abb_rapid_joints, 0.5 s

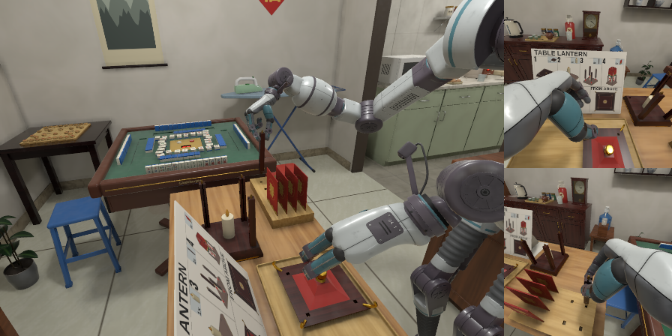R joints 18 45 19 103 70 -78 10, 611 -488 235, 1 47 -88, 100 -1 1, 4, tips 21 39 153, 24 73 155, 9 55 79. L joints 42 45 -39 120 31 -65 78, 663 111 208, 14 -53 -84, -97 -24 -1, 57, tips 22 -20 153, 30 -97 154, 5 -97 154. Torso joints 539. Camera 888 447 576, -22 -87 -44, -97 26 -3
T_ROB_R: MoveAbsJ [18.3,44.6,18.5,103.1,70.3,-78.3,9.8], vmax, fine, tool0;
T_ROB_R: g_MoveTo 4.4;
T_ROB_R: Set_thumb [21.2,39.2,152.8];
T_ROB_R: Set_index [24.0,72.6,154.7];
T_ROB_R: Set_middle [8.6,55.4,79.5];
T_ROB_L: MoveAbsJ [42.0,44.6,-39.2,120.0,30.9,-64.7,78.1], vmax, fine, tool0;
T_ROB_L: g_MoveTo 56.6;
T_ROB_L: Set_thumb [21.6,-19.5,152.8];
T_ROB_L: Set_index [30.0,-96.5,154.3];
T_ROB_L: Set_middle [5.3,-96.6,154.4];
Set_torso [538.6];

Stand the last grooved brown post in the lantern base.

T_ROB_R: MoveAbsJ [28.0,41.8,8.2,102.1,63.6,-78.1,16.3], vmax, fine, tool0;
T_ROB_R: g_MoveTo 0.0;
T_ROB_R: Set_thumb [22.5,47.8,150.3];
T_ROB_R: Set_index [25.6,64.0,152.1];
T_ROB_R: Set_middle [8.6,54.9,79.5];
T_ROB_L: MoveAbsJ [42.1,44.6,-39.2,120.2,30.9,-64.8,78.2], vmax, fine, tool0;
T_ROB_L: g_MoveTo 57.2;
T_ROB_L: Set_thumb [21.6,-19.4,152.8];
T_ROB_L: Set_index [30.0,-96.4,154.3];
